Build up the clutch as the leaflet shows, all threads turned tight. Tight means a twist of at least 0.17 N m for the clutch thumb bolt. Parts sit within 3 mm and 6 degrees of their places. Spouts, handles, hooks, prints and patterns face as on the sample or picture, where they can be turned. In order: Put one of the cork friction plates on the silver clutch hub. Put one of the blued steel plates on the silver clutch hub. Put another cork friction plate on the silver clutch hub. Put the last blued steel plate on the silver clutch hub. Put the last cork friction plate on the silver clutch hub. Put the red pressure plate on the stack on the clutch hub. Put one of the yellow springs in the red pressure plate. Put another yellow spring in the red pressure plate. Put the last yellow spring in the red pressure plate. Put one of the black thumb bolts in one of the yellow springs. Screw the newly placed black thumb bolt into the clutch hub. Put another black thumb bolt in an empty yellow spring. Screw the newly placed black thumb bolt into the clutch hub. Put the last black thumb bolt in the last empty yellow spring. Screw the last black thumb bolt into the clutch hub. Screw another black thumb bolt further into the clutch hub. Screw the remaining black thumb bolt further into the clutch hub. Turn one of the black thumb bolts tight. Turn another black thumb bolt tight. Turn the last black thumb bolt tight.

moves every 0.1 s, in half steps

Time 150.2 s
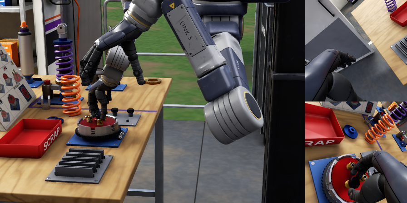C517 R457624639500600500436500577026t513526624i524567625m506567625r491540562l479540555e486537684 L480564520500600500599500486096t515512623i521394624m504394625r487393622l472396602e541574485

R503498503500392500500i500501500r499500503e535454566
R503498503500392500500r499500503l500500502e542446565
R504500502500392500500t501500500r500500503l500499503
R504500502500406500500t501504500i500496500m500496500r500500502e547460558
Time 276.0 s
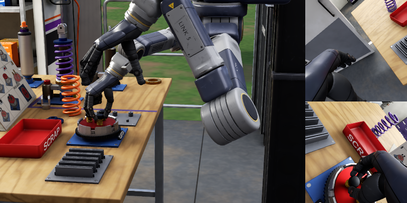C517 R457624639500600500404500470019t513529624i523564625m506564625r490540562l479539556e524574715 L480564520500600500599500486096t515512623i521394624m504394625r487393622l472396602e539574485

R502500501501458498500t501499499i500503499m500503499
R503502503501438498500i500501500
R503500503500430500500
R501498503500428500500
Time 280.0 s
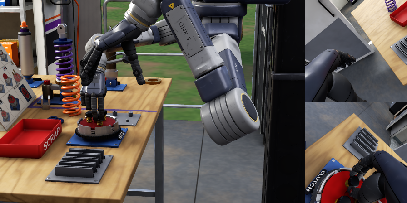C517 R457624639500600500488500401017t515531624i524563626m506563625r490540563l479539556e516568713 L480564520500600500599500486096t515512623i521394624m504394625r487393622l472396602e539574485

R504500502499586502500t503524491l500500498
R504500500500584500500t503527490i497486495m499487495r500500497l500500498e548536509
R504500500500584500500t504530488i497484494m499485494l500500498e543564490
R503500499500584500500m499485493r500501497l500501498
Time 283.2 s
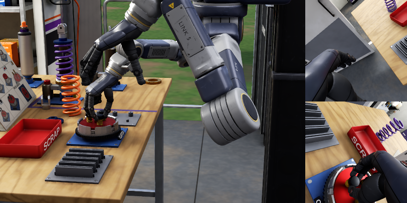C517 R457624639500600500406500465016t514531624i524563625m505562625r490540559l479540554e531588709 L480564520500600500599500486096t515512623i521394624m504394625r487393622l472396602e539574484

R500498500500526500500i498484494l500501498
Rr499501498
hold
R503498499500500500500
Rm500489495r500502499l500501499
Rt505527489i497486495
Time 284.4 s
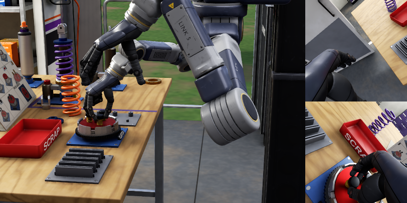C517 R457624639500600500403500475022t514528624i525565625m505564625r490541556l478541552e531590706 L480564520500600500599500486096t515512623i521394624m504394625r487393622l472396602e539574484

Rt501493500i500507500m501509500r500498503l501499504
R501498503500498500500m501506501r500499505l501499503
R501496503500496500500i499503500l501498503
R501490503r500500503l500499504
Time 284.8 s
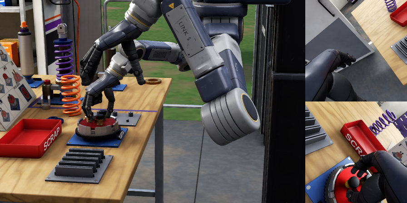C517 R457624639500600500404500473035t515521624i524572625m506572625r490540561l479539555e531590707 L480564520500600500599500486096t515512623i521394624m504394625r487393622l472396602e539574484

R498484504r500500502
R490478509500502500500r500500502
R481478516500508500500r500500502l501500502
R470484525500514500500r500500502
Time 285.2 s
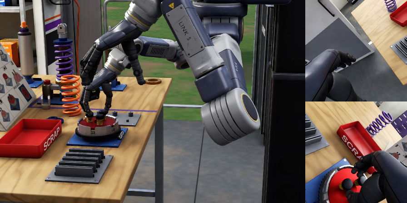C517 R454620641500600500403500476036t515521624i524572625m506572625r490540563l478539559e528588707 L480564520500600500599500486096t515512623i521394624m504394625r487393622l472396602e539574484

R467494528500516500500t500501500m500499500r500500503
R472506525500516500500t501510499i499495500m500495499r500501501l500501499
R482516518502512501500t500501500i500499500m500499500r500500501l500501500
R492520508t501511498i500494499m500494498r500500499l500500499
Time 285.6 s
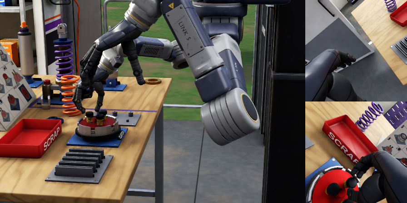C517 R448621646500600500401500487028t515526624i523569625m506569625r490540565l479539559e526588706 L480564520500600500599500486096t515512623i521394624m504394625r487393622l472396602e539574484

R499518502t500498501i501500500m500500501r500500501l500500501
R502512501
R502506501m500502501
Ri500501500
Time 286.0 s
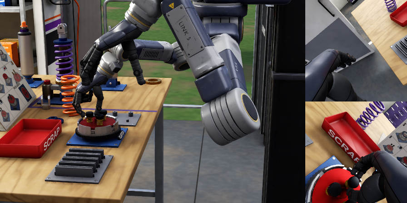C517 R448624646500600500401500487029t515525624i524569625m506569626r490540566l478539560e527589705 L480564520500600500599500486096t515512623i521394624m504394625r487393622l472396602e539574484

hold
hold
R504500502t500508500i500494500m500493500
R504500502497502501500t500512500i500489500m500488500
Rt500509500i500491500m500492500
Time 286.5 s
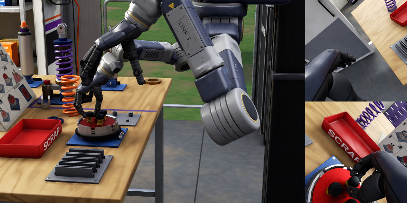C517 R448624646500600499401500488019t515530625i524563626m506563626r490540566l478539560e528590705 L480564520500600500599500486096t515512623i521394624m504394625r487393622l472396602e539574484

R502498501500502500500t501508497i499499499m500498498r500500499l500500499
Rt502518493i498496497m500494495r500500497l501500497
Rt503528488i498490495m499488493
Ri498489496r500500497
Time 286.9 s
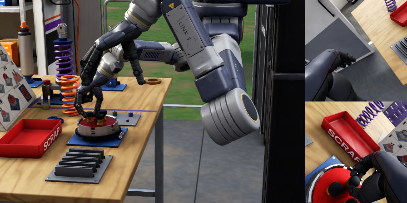C517 R448624646500600500401500488016t515532624i524563624m506564625r490540564l479539557e528590705 L480564520500600500599500486096t515512623i521394624m504394625r487393622l472396602e539574484

R500496500499506502500t504528488i498488496m500487494r500500497l501500498
R500496500499522502500r500500497l501500498
R500496500500540500500r500500497l500500498e481510477
R500496500500566500500m499486494r500500497l500500498
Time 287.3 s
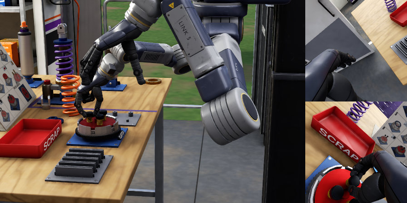C517 R448624646500600500401500510016t515532624i524563624m507564625r490540560l479539555e526592703 L480564520500600500599500486096t515512623i521394624m504394625r487393622l472396602e539574484

R498496499500588500500e450518438
R500496500502596501500r500501497l500501498
R500496500502594501500e438504429
R499496502501574503500
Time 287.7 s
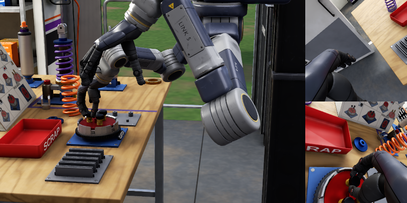C517 R448625646500600499429501570016t513532624i524563624m506565625r491541557l479540553e515595688 L480564520500600500599500486096t515512623i521394624m504394625r487393622l472396602e539574485

R501496503501552503500r499501499l500501498
R503494503500542500500
R503494503500538500500e473490472
R502496501500538500500t508527489i498490497r500501499e448446507
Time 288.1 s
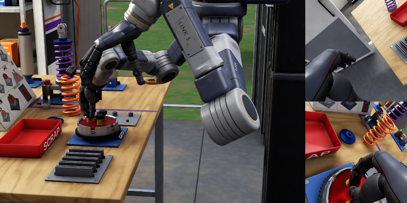C517 R447625646499600499454500589016t511533623i524562624m506565625r490542557l478541551e509594681 L479564520500600500599500486096t515512623i521394624m504394625r487393622l472396602e539574485

R504496502500540500500e423402529
R505496504500542500500e430400519
R505496504500530500500t511526489m499484493r500501499l500501500e460440503
R503496503
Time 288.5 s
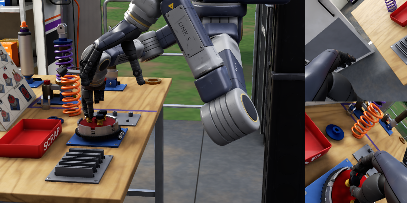C517 R448625646499600500476500597015t511533623i524562625m505564625r490543556l478542551e497577684 L479564520500600500599500486096t515512623i521394624m504394625r487393622l472396602e539574485

R503496503498504499500
Ri497489496
Rt508522492i498491497m500489495
R501496503500500500500t503509498i499496499m500496499
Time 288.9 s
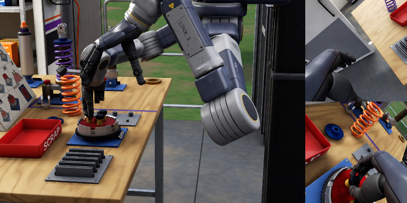C517 R448625646500600500477500597015t512532624i524563625m505563625r490543556l478542551e496577684 L480564520500600500599500486096t515512623i521394624m504394625r487393622l472396602e539574485

Rt500499500i500501500m500501500
R501496503500498500500t500498500i500502500m500502500
R502496501500496500500t500498500i500504500m500504500
R504498502500480500500t500497500i500504500m500505500
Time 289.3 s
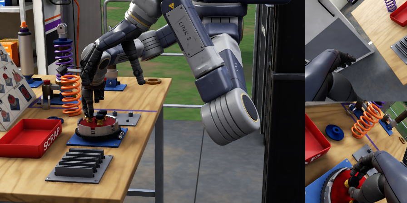C517 R448624646500600500473500596022t512529624i524566625m505566625r490543556l478542551e496576685 L480564520500600500599500486096t515512623i521394624m504394625r487393622l472396602e539574485

R504500502500460500500t500497499m500503500
R501500503500434500500i500501500m500501500e521482554
R501500503500414500500t501498500r500499502l500499501
R504500502498406499500t502498501i500501500m501500500r500498506l501497503e544468583
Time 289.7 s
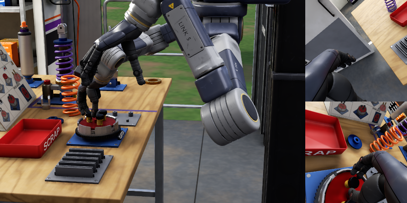C517 R447624646500600500428500569027t512526623i524568625m505568625r490542557l478542551e501573696 L480564520500600500599500486096t515512623i521394624m504394625r487393622l472396602e539574485

R504500502498406499500t503501501i499498500m502498500r500498510l501497509
R504500502500422500500t502510501i499490501m501489501e545468564
R504498502500442500500t502505499i499498500m500498499l500500505
R502498501500468500500t501501500i500499500m500498500
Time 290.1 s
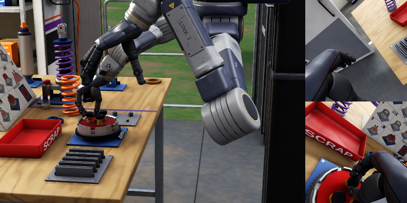C517 R448624646500600500403500523020t515529625i524564626m506564625r490541566l479539559e510566710 L480564520500600500599500486096t515512623i521394624m504394625r487393622l472396602e539574485

Rt501508498i499494498m500495498
Rt501520494i499487497m500489497r500500497l501500498
R502498501498506499500t502530488i498483494m499484493
R502498501497524501500t503531487r500500497l501500497
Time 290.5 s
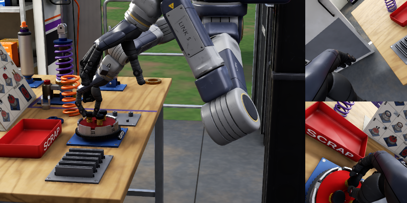C517 R448624646500600500403500525016t515531624i524562625m506562625r490541563l479539558e511566710 L480564520500600500599500486096t515512623i521394624m504394625r487393622l472396602e539575485

R503498499499544502500i497485494r500500497e472518467
R502498501500566500500l501500498
R502498501500584500500i497486495m500484493r500500497l500500498e451530430
R502498501500592500500t509530488r500500497l500500498
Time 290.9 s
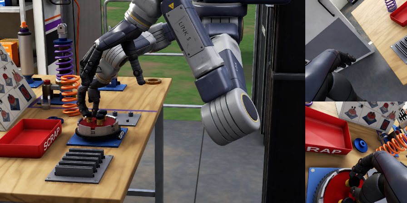C517 R448624646499600499429500571014t508532623i525560625m506563625r490540560l479539555e504572700 L480564520500600500599500486096t515512623i521394624m504394625r487393622l472396602e539574484

R502496501500590500500e459526420
R504496502501578498500t514529488m499483492r500501497l500501498
R504496502503562499500
R504496502502536501500
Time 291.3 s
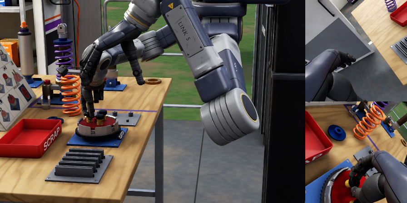C517 R447624646500600500475500597014t508533623i525560625m506563626r490541557l479540553e497577685 L479564520500600500599500486096t515512623i521394624m504394625r487393622l472396602e539574485

Rt516529488i496487495m499482491r499501499l500501499
hold
hold
Rt513524492i497489496m499485494r500501499l500501499
Rt505509498i498496499m500494498l500500499
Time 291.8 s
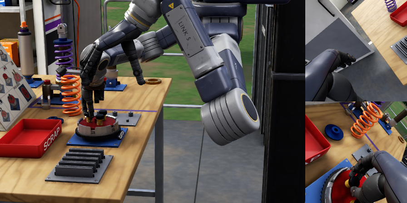C517 R447624646500600500477500597014t509532623i526560625m506563626r490542556l478542551e497577684 L480564520500600500599500486096t515512623i521394624m504394625r487393622l472396602e539574485

R504496502498498499500t500499500i500501500m500501500r500499500l500499500
R504498502498494499500t500498500i500502500m500502500r500499501l500499501
R504498502500478500500t500497500i500503500m500503500e503488519
R504498502500458500500t500496500i500503500m500504500
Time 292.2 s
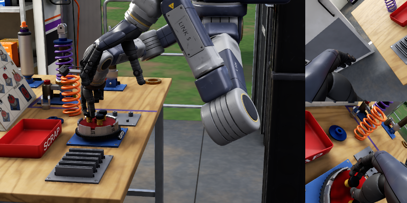C517 R448624646500600500465500594020t508530624i526564626m506566626r490541557l478541552e497576686 L480564520500600500599500486096t515512623i521394624m504394625r487393622l472396602e539574485

R501498503500432500500t503494500i499506499m500505499r500500503l501500502
R501500503498412499500t505495500i498505499m500503499r500500504l501500503e533474576
R503500503498404499500t505497501i498503500m500501500r500499503l501499503
R503500503500406500500t504505501i499496501m500496500r500499507l501499506e550464579
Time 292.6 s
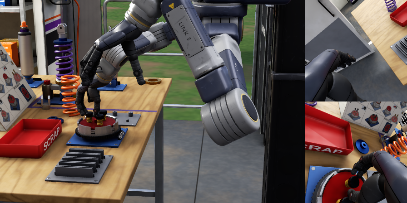C517 R448624646500600500415500553030t513525624i524569625m506570625r490541561l478540555e504571701 L480564520500600500599500486096t515512623i521394624m504394625r487393622l472396602e539575484

R504498502499424502500t502512500i499490500m500488500
R504498502497446501500t501509500i500491500m500491500
R502498501498472499500t501508498i499497499m500497499r500500501l500500501
R502500501500492500500t502518493i498493497m500494496r500500497l500500498
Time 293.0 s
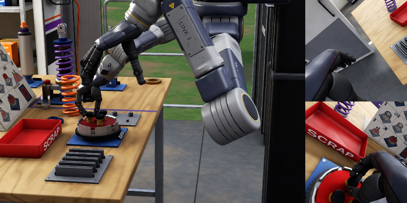C517 R448624646500600500402500521018t516530625i524564626m506563626r490540566l479539560e511566711 L480564520500600500599500486096t515512623i521394624m504394625r487393622l472396602e539575485

Rt502526489i498488495m500490494
R500498500500506500500t502526489r500500497l501500497
R500498500500524500500t501526490i498486495m500489495r500500497l501501497e482506482
R500498500499546502500t502527489m499488495
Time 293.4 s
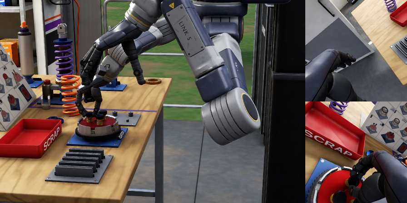C517 R448624646500600500406500533016t514532624i524563625m506563625r490540562l479540556e510567709 L480564520500600500599500486096t515512623i521394624m504394625r487393622l472396602e539574485

R500496500499570502500t503529488i497485495m499487494r500500497l500500498e457526446
R499496502500586500500t505526490i498488496m499488495r500500497l500500498
R501496503500592500500t508527489i498488496m500486494l500500498e455530421
R503496503502590501500t513529488m500485493r500501497l500501498
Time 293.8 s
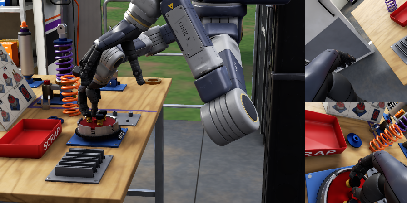C517 R447625646499600499444500583013t505533623i525559624m506564625r490540559l479540553e501574695 L479564520500600500599500486096t515512623i521394624m504394625r487393622l472396602e539574484

R505496504502576501500t516528489m500484493l500501498
R506496502500560500500t518528489l500501498e479508452
R504496502500534500500
Rt518528488i496487495r500501499l500501499
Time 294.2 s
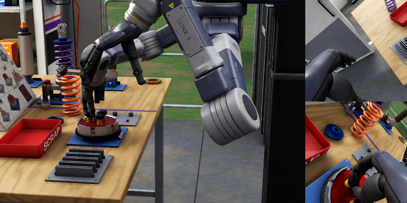C517 R448625646499600500477500597013t505534623i525561625m507563625r490541557l478541551e497576685 L480564520500600500599500486096t515512623i521394624m504394625r487393622l472396602e539574485

R502496501
Rt520528488
Rt514522492i497490496m498489495r500501500
Rt506507499i499496499m499496499r499500500
Rt500499500i500501500m500501500r500499500
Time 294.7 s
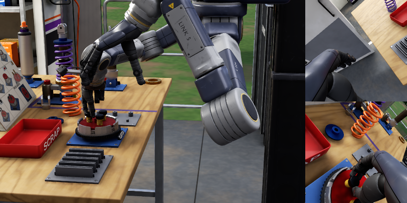C517 R448625646499600500476500597014t505534623i524562625m506563625r490542556l478542551e497576685 L480564520500600500599500486096t515512623i521394624m504394625r487393622l472396602e539574485

R502496501500500500500t500498500i500502500m501502500r500499500
R502498501498496499500t501497500i500503500m501503500
R502498501500478500500t501496500i500503500m501504500
R504498502500458500500t506492501i500505500m500505500r500498503l500499501
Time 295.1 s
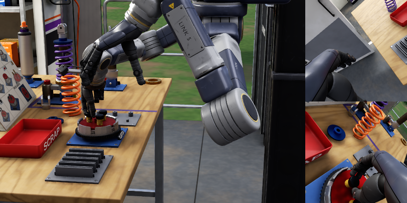C517 R448624646500600500469500595021t505530623i525565625m507567625r490541556l478542551e497576686 L480564520500600500599500486096t515512623i521394624m504394625r487393622l472396602e539574485

R503500503500434500500t507494501m499503500r500499506l501497504e522482557
R503500503500414500500t507496501i499502500m499500500l501498506
R503500503500404500500t505499500r500500504l500499504e543468580
R504500502498406499500t503505500i499497500m500496500r500500505l500500505
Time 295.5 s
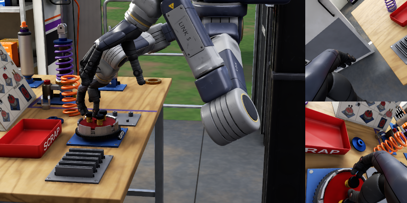C517 R448624646499600500420500560029t513525624i524569625m507569625r490540562l479540556e504571701 L480564520500600500599500486096t515512623i521394624m504394625r487393622l472396602e539575485

R504500502500424500500t502512500i500489500m500489500e544468561
R502498501500446500500t501511500i500489500m500489500
R502498501498472499500t501501500i500499500m500499500
R502500501498492499500t501512495i498497497m499496496r500501498l501500498
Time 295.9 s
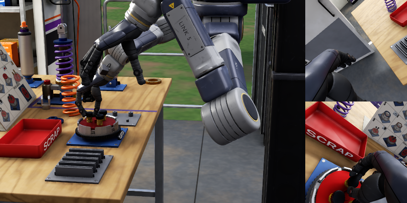C517 R448624646500600500402500522019t515529625i524563626m507563626r490540566l478539559e511566711 L480564520500600500599500486096t515512623i521394624m504394625r487393622l472396602e539574485

Rt502524490i498491496m499491494r500500497
R502498501500506500500t503528488i498488495m499488494l501500497
R502496501499524502500r500500497
R500496500499548502500t503527489i498486495m500486494r500500497l500500498e470520464
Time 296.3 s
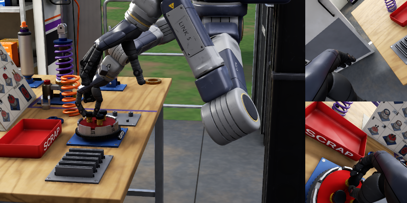C517 R448624646500600499404500529016t514532623i524563625m506564624r490540563l479539557e510567709 L480564520500600500599500486096t515512623i521394624m504394625r487393622l472396602e539574485

R499496502500570500500r500500497l500500498
R499496502500584500500t506527489r500500497l500500498e452530428
R500496500502592501500
R502496501502590501500t511527489i497489496r500501497l500501498e459524420
